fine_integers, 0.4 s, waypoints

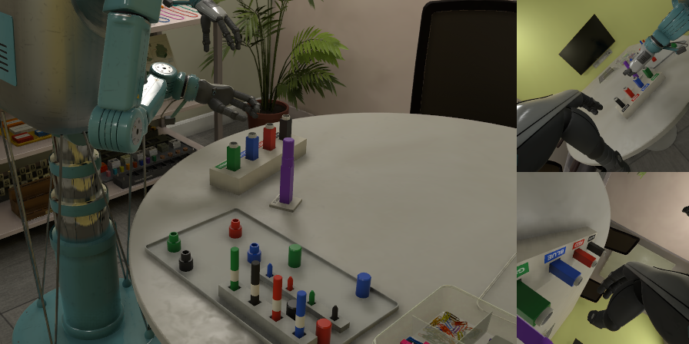R 301 -310 164, 16 -94 -29, 98 18 -4, 34, tips 15 22 124, 21 71 125, 4 72 125. L 479 -11 234, 1 -26 -97, -4 97 -26, 96, tips 15 12 123, 21 -106 124, 4 -106 125. Base. Camera -721 -1360 747, 64 63 -45, 71 -70 2
30054,-30980,16373,12485,15473,-9754,3449,1472,2186,12406,2107,7112,12538,392,7158,12530,47885,-1055,23383,-672,31059,-4085,9600,1518,1200,12309,2118,-10565,12424,410,-10619,12530,0,0,0

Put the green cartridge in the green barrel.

27413,-44978,19985,13943,15783,-9094,3572,1485,2133,12408,2106,7218,12495,415,7194,12527,47879,-1105,23412,-672,31055,-4071,9600,1518,1200,12309,2118,-10565,12424,410,-10618,12530,-18,-13,0
